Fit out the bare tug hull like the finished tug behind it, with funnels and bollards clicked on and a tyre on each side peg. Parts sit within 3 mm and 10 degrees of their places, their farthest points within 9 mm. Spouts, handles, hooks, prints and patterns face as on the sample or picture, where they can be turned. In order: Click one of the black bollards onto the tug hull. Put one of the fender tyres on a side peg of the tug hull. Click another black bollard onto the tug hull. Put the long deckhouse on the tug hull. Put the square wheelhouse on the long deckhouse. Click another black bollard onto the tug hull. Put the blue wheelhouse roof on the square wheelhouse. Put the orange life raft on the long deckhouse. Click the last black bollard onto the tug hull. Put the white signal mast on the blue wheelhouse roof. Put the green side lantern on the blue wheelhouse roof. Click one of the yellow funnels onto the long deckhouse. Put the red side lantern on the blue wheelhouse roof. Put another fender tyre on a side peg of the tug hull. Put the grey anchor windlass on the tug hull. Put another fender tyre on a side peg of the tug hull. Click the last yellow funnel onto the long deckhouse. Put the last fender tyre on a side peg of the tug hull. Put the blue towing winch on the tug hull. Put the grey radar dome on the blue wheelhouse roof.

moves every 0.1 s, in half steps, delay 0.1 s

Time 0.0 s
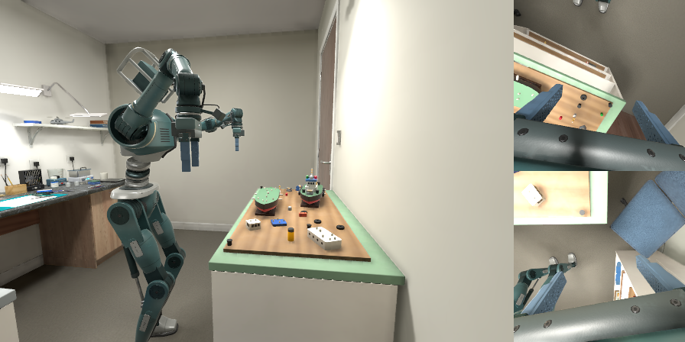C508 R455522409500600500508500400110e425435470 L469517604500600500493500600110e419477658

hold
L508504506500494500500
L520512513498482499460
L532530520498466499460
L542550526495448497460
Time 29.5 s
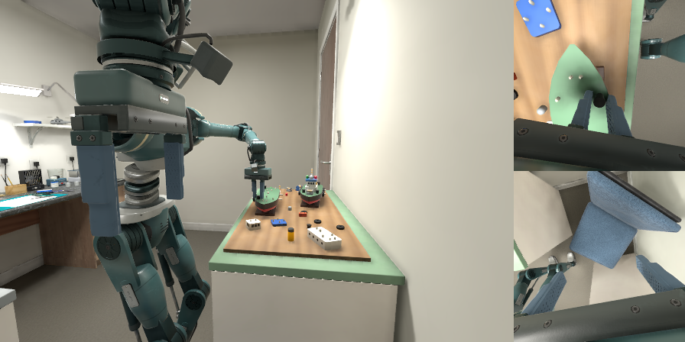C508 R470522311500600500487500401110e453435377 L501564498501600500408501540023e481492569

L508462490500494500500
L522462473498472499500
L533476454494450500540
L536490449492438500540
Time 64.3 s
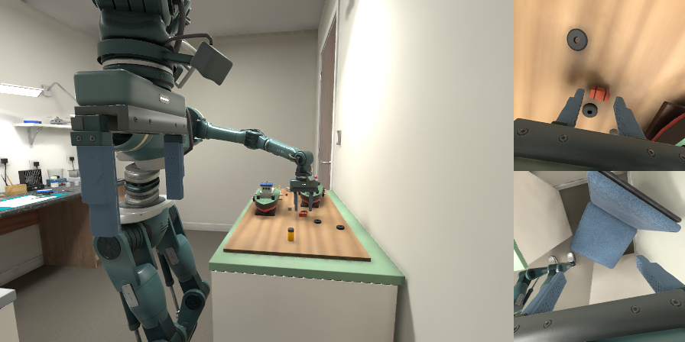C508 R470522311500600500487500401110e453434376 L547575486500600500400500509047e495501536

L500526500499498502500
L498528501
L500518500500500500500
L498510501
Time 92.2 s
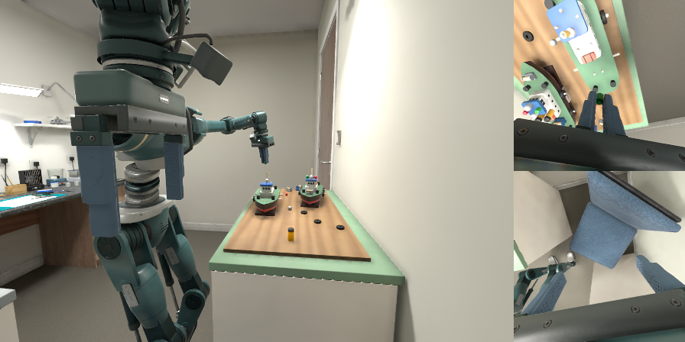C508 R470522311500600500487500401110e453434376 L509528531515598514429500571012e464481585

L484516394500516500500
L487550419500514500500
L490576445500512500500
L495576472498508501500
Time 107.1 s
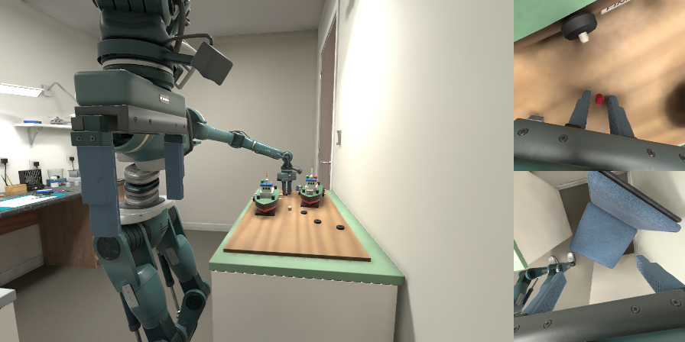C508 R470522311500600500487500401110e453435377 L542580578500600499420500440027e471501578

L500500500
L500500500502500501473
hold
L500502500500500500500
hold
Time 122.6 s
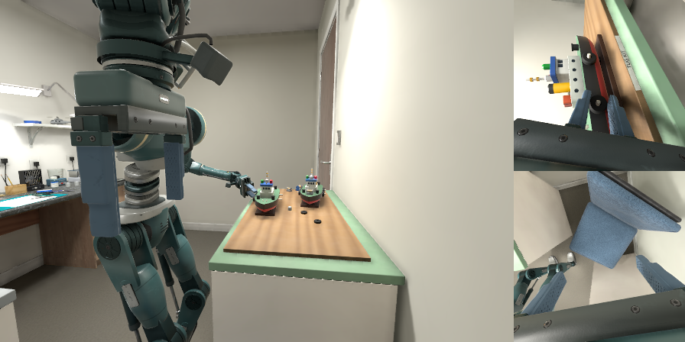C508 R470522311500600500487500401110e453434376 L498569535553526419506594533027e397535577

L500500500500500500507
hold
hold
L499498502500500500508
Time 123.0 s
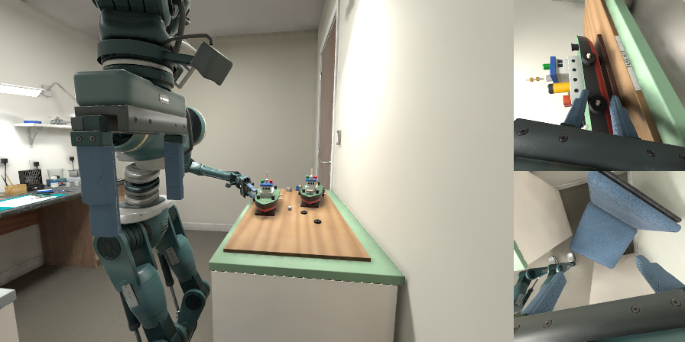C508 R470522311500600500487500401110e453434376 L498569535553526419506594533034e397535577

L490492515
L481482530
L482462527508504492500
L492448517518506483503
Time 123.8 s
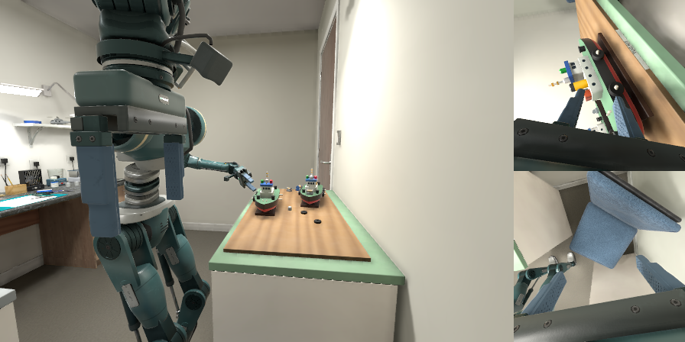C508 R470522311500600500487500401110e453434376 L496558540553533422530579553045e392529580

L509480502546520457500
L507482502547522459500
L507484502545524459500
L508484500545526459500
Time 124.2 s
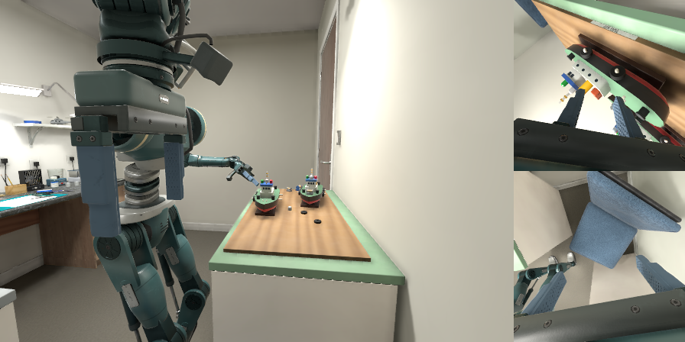C508 R470522311500600500487500401110e453434376 L497554540553543427559544568045e393528582

L508484500546526461500
L509486502546528463500
L507486502544530463500
L509486502544530463500
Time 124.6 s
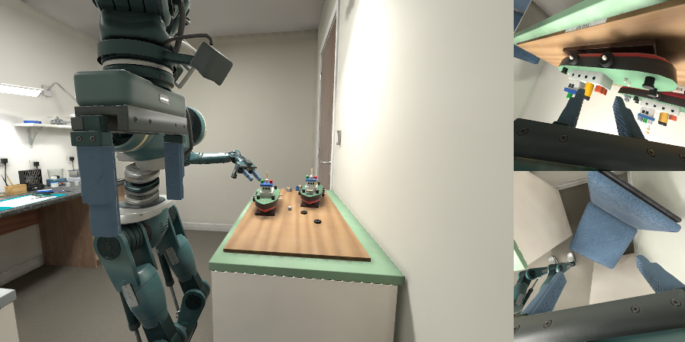C508 R470522311500600500487500401110e453434376 L499551541552552432579501561045e396526584

L509488502545532465500
L509488502545534465500
L509486502545534465500
L509486502545536467500
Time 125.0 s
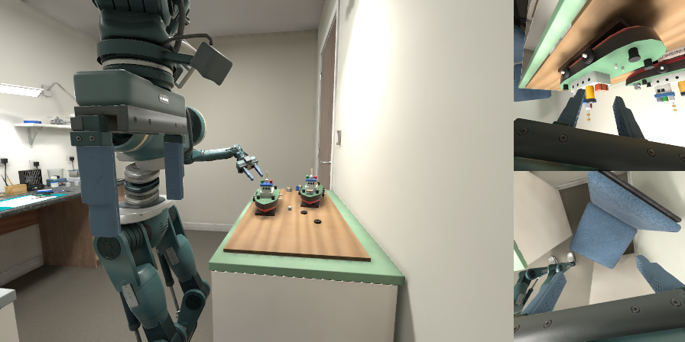C508 R470522311500600500487500401110e453434376 L501548541551560438586463535045e399523586

L507486502544536470500
L509488502544538470500
L509488502544540470500
L509488502542542472500
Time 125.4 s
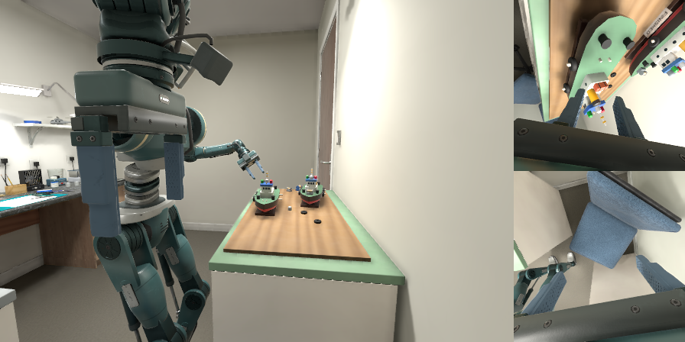C508 R470522311500600500487500401110e453434376 L503545541549568445579439496045e404520589

L507488502543542474500
L507488502543542474500
L509488502543544476500
L511488503541546477500
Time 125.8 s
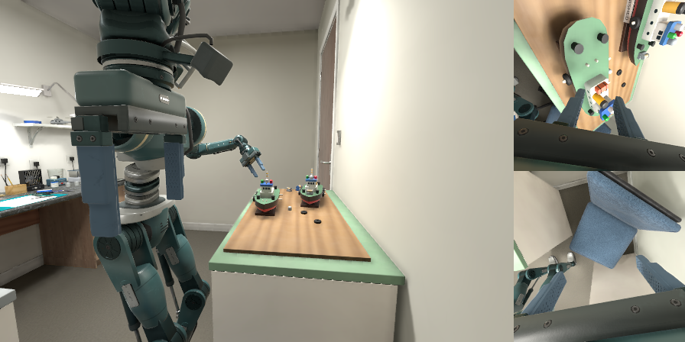C508 R470522311500600500487500401110e453434376 L504543542547575453558434453045e409515593

L509488502542546479500
L509486502540546479500
L509486502540548481500
L509488504541550483500
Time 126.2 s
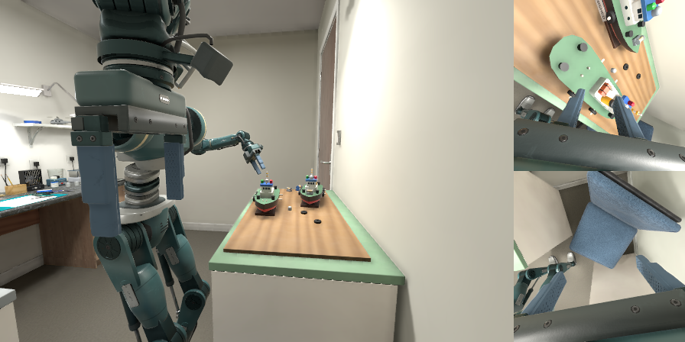C508 R470522311500600500487500401110e453434376 L506540542545580460531444423045e414511595

L509488504539550483500
L509486502537550484500
L509486502538552486500
L511486503538552488500
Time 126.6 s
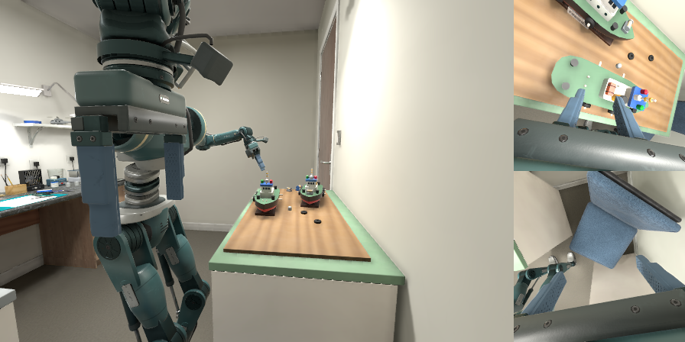C508 R470522311500600500487500401110e453434376 L508537543542585468493468405045e420504597

L511486503539552490500
L511484503537554490500
L511484503537556492500
L511484503535556493500
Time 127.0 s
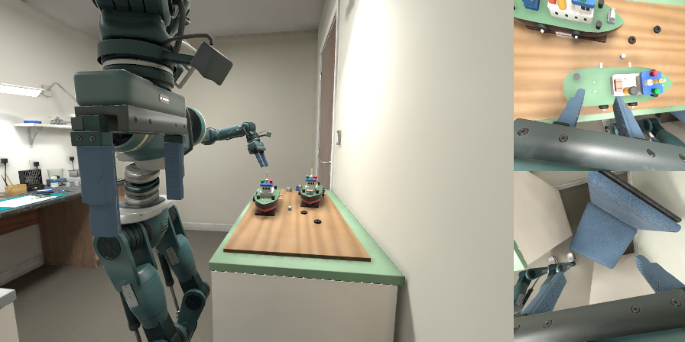C508 R470522311500600500487500401110e453434376 L510534544538590478450500413045e429494598

L513484501534556495500
L513482501534556497500
L513482503534556497500
L513480503532556498500
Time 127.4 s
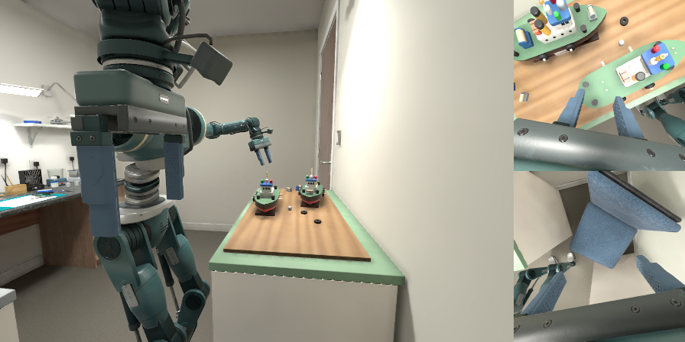C508 R470522311500600500487500401110e453434376 L513530544533593488420521443045e436485597

L515480502531558500500
L515478502530554502500e532466489
L511486501519534501500e521482492
L502496499506514500500
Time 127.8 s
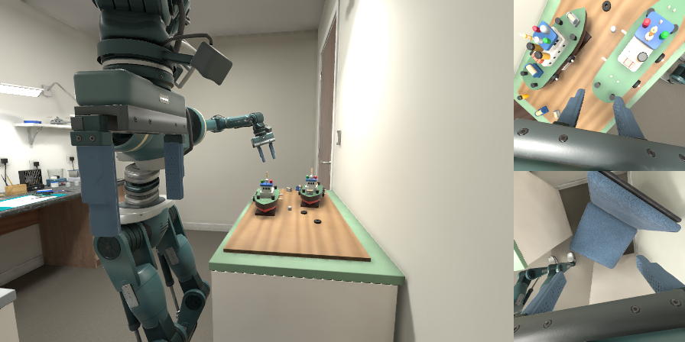C508 R470522311500600500487500401110e453434376 L516526544530595496406529483045e442478595

hold
hold
hold
hold
L499502502501498502500
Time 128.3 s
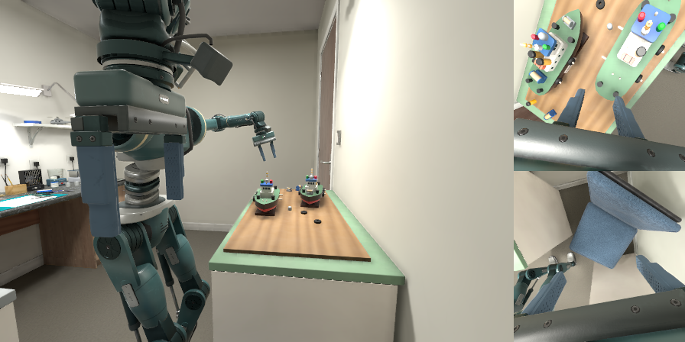C508 R470522311500600500487500401110e453434376 L516526544530595496405529486045e442478595

L497502505499496502500
L498504507497494503500
L496504507492494502500
L494506508491492504500e486502504
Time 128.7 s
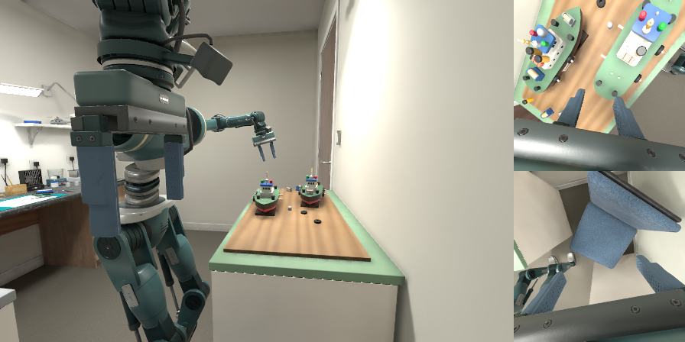C508 R470522311500600500487500401110e453434376 L516526545528596495405527483045e442479595

L492506508491492504500e486502504
L493506506489490505500e488506503
L491510504487490506500e485518506
L491512504485488506500e485520504
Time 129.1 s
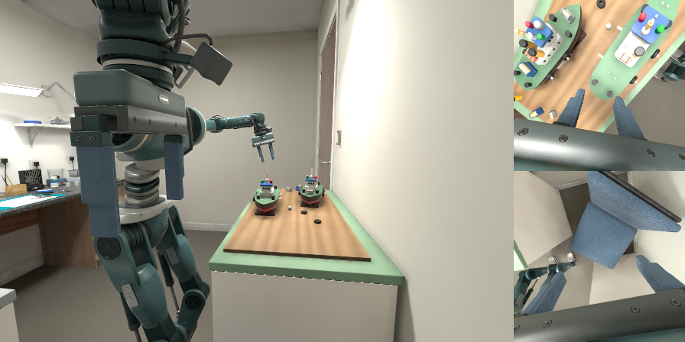C508 R470522311500600500487500401110e453434376 L514528547525596488406521474045e438481596

L490514503484488508500e485518504
L489514499480488509500e488522503
L490514492480488509500
L491516488478488510500
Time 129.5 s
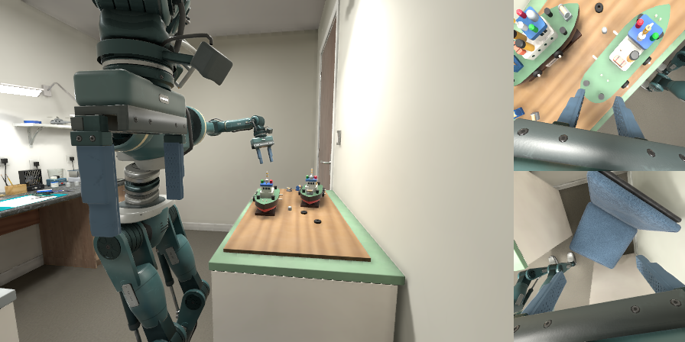C508 R470522311500600500487500401110e453434376 L512531547520595477408511463045e436486597

Re500502500 L493516481476490511500e494532502
L493514475473490509500e498542499
L496512462468492511500e503542497
L496514455468494513500e507538496
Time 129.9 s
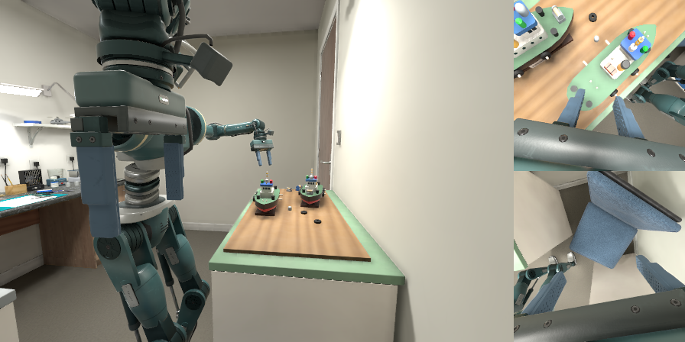C508 R470522311500600500487500401110e453434376 L510534541516590460410496456045e435493597

L498512455473496513500e511536495
L501508448473498513500e520540491
L501504442473500513500e522536490
L503502439474502513500e531532485
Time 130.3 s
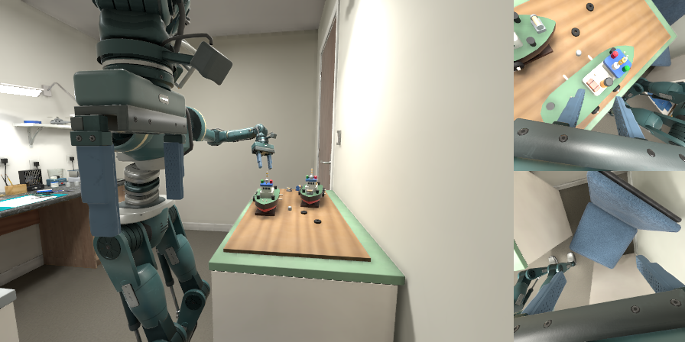C508 R470522311500600500487500401110e453434376 L510536531508582443412479457045e439500595

L503500439479504514500e535528484
L503498441485506512500e539520483
L506498445492506510500e544518480
L507498447498508509500e550514477
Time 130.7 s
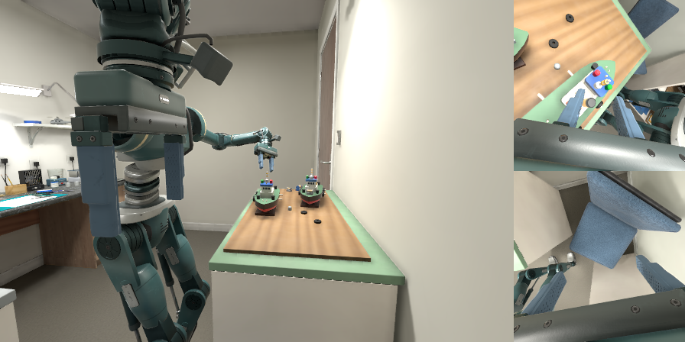C508 R470522311500600500487500401110e453434376 L511536520500575434413467463045e445505593

L505500449504510509500e555508473
L507500455510512508500e555500473
L508498459514512505500e555490473
L509496464517512502500e554486471
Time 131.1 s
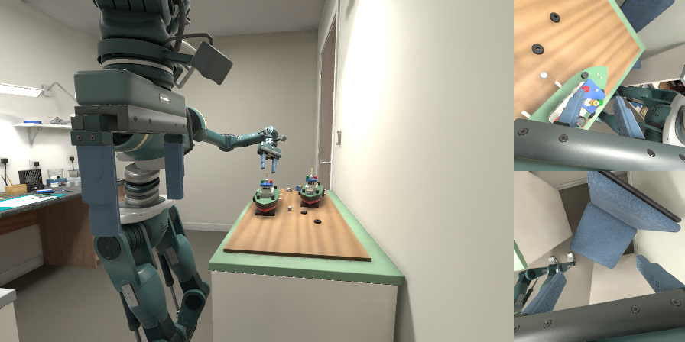C508 R470522311500600500487500401110e453434376 L512536509490578438413463468045e456506587

L510494468518510499500e551478472
L511492472522510498500e550474470
L513490478524508498500e550468468
L512488482524506498500e542464472
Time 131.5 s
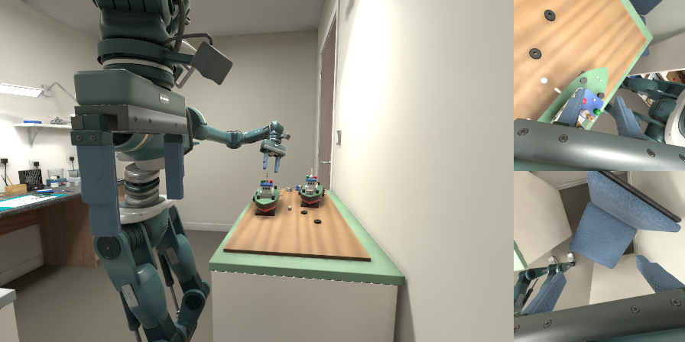C508 R470522311500600500487500401110e453434376 L515534502485587453410468470045e470501579

L513486488526506495500e538458473
L515484494527504493500e536456472
L516482498525502491500e530458473
L515482500525502491500e526458474
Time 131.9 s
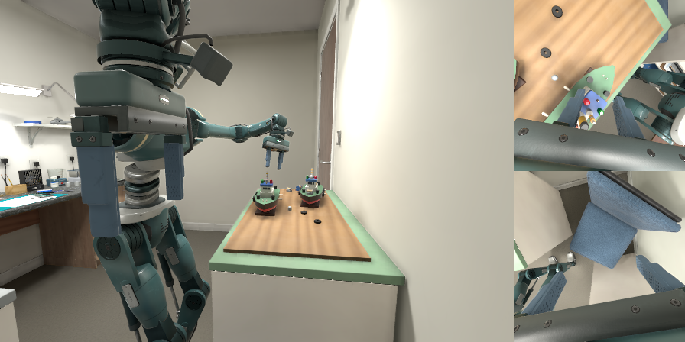C508 R470522311500600500487500401110e453434376 L517531501488594469408477467045e476494575

Re501498502 L515482502525502491500e522458475
L516482506523500492500e517458479
L517482508521498492500e515462479
L515482509519498493500e510468485
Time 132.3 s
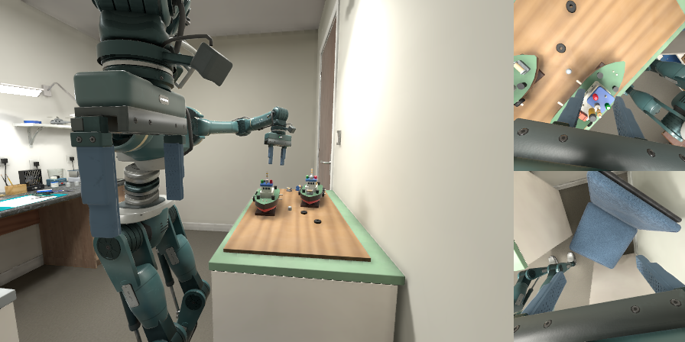C508 R470522311500600500487500401110e453434376 L521527502494599487407490464045e481483569

L510482508514498492500e505466488
L510484508513498493500e505472488
L508486508511498495500e504478491
L508490506509498496500e502482493
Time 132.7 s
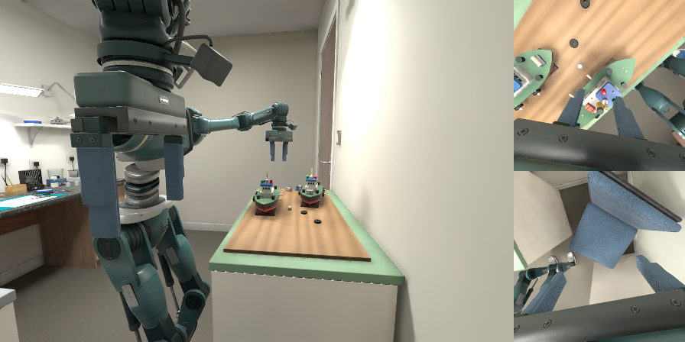C508 R470522311500600500487500401110e453434376 L523523503499600497407498462045e482477567

L505494505
L502496501504500499500
hold
hold
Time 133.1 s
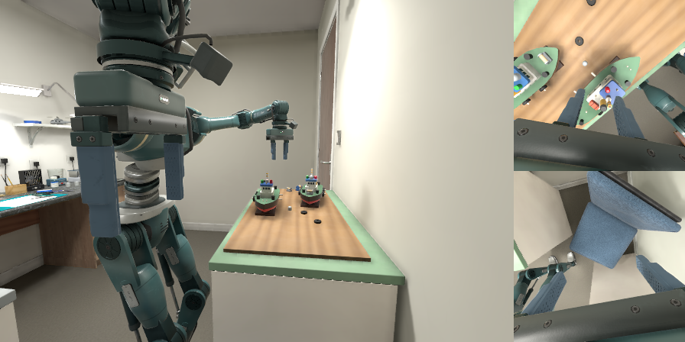C508 R470522311500600500487500401110e453434376 L524522504500600500408500462045e482476566

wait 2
B499503497
B498507493
B497512487
B496516483
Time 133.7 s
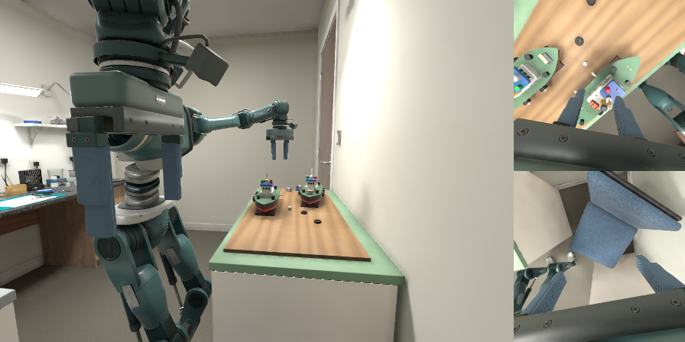C508 R468522311500600500486500401110e451434378 L524522504500600500407500463045e484476567

B495520478
B494524475
B493528471
B492531467
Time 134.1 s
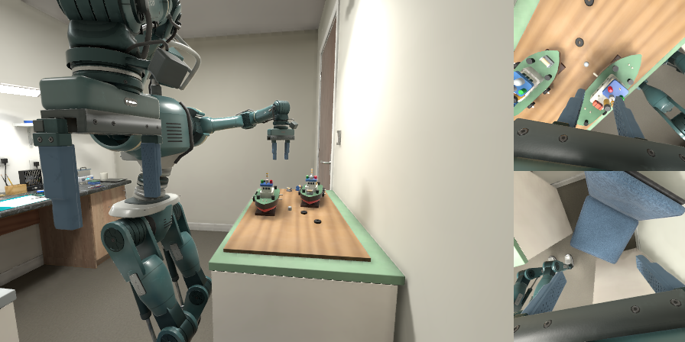C508 R458522315500600500481500402110e446434383 L525522505500600500405500468045e488476569

B492533464
B492535462
B491537461
B491538459
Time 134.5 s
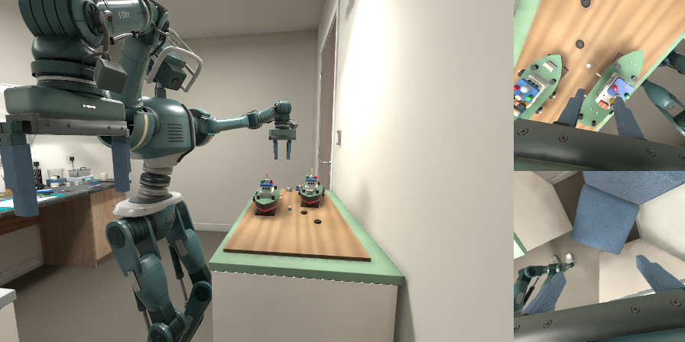C508 R441522325500600500471500404110e436434393 L527522506500600500402500478045e497476574

B491540458
B491540458
B491539458
B491538459
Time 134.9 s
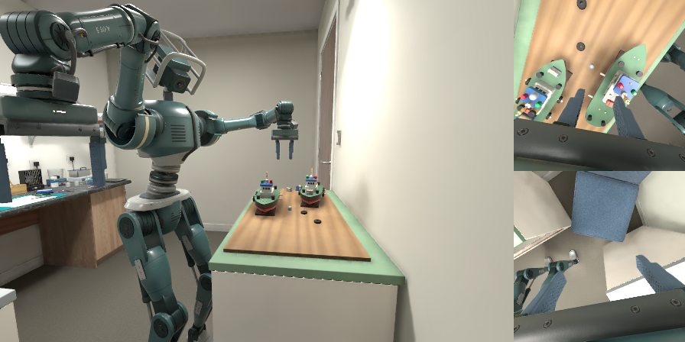C508 R420522340500600500458500409110e423434409 L530522507500600500400500492045e511476579

B491537460
B492535462
B492532465
B493530468
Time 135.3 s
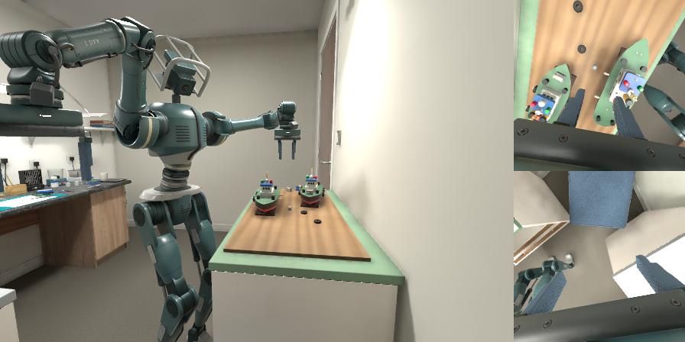C508 R406522352500600500449500414110e416434419 L533522508500600500400500502045e520476581

B493527472
B494523475
B495519479
B496515483
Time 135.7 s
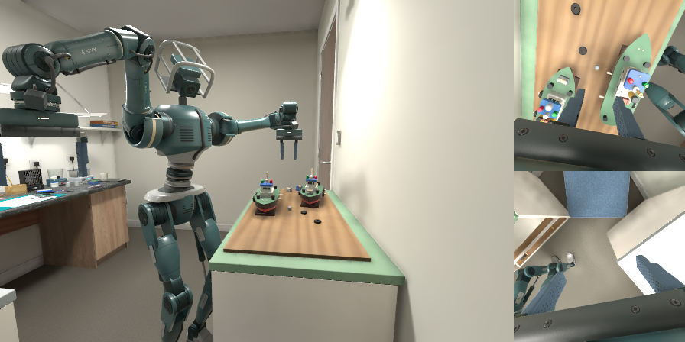C508 R394522365500600500441500419110e410434432 L535522508500600500401500512045e529476582

B497511489
B498507493
hold
hold
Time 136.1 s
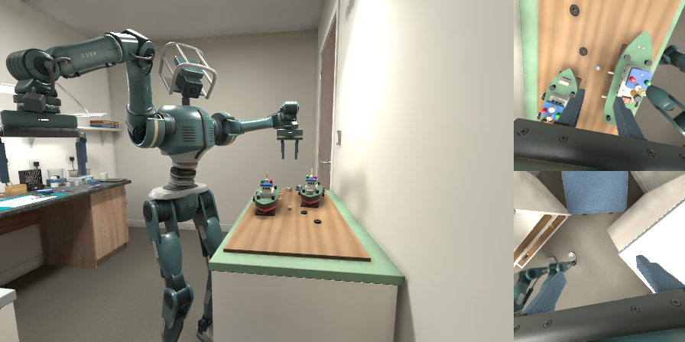C508 R390522370500600500438500421110e409434435 L536522508500600500401500515045e532476582

hold
hold
hold
L503498518500498500500
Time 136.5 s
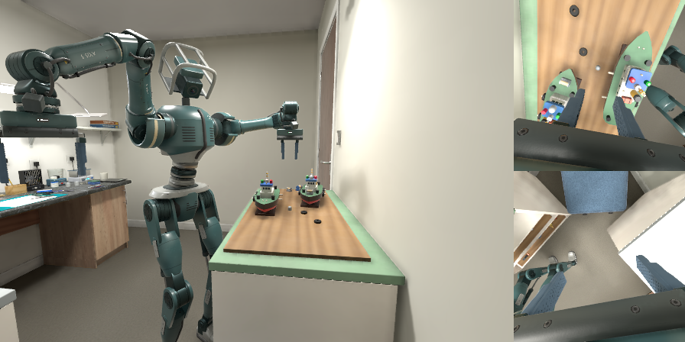C508 R390522370500600500438500421110e409434435 L535522508500600500401500515045e532476582

L506498538500494500492
L508514562500490500500
L511532580500486500500
L514546591500480500500
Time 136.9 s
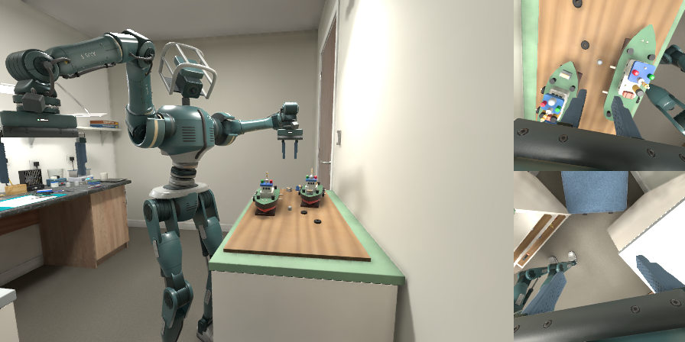C508 R390522370500600500438500421110e409434435 L537524517500600500400500509037e530478594

L515550595500478500500
L513550598500476500500
L513550598501474502500
L513548598500472500500
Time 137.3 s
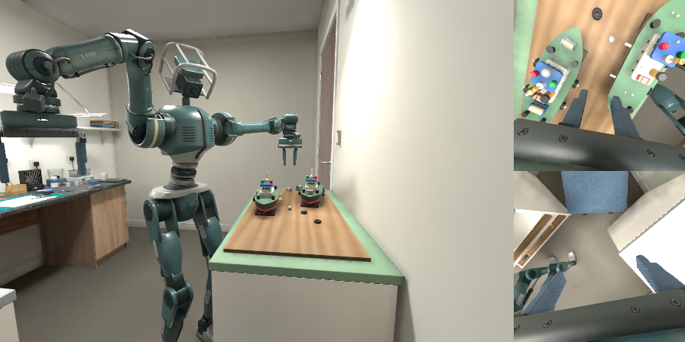C508 R390522370500600500438500421110e409434435 L540535538500600500400500493037e523484613

L513550598500472500500
L513550598500472500500
L515548597500472500500
L513548596500472500500
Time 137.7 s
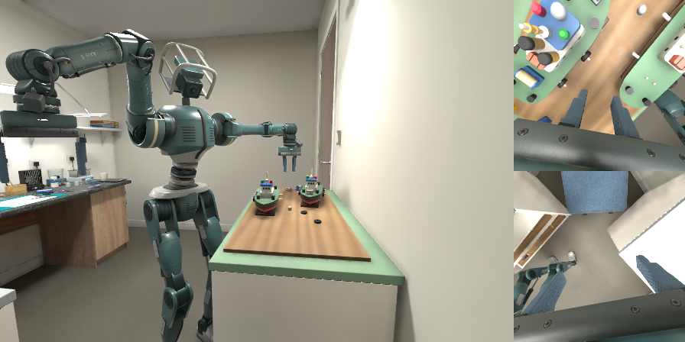C508 R390522370500600500438500421110e409434435 L543545558500600499404500472037e511487629

L513550598500472500500
L515550597502472499500
L515548597502474499500
L515548597500474500500e453504533
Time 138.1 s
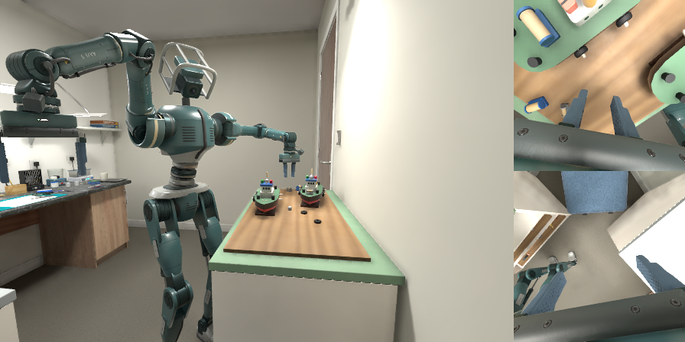C508 R390522370500600500438500421110e409434435 L546556579500600500412500453037e500488639

Re501504502 L513548598500476500500e456506528
L512548594500480500500e464502520
L514546585500482500500e473496513
L509546564500486500500e487500507
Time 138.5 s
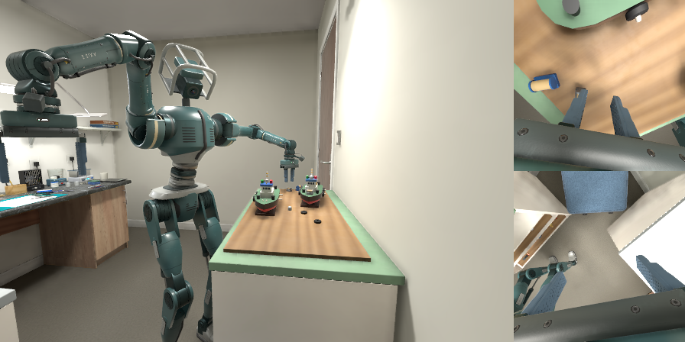C508 R390522370500600500438500421110e409435435 L549566599500600499421499439037e492488644

L506540540502492499500
L503522520
L502506506
hold
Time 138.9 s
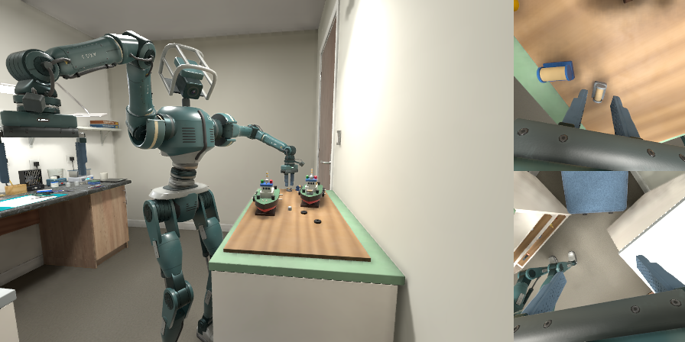C508 R390522370500600500438500421110e409435435 L550573607500600500424500435037e492488644

hold
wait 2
L499500498
hold
hold
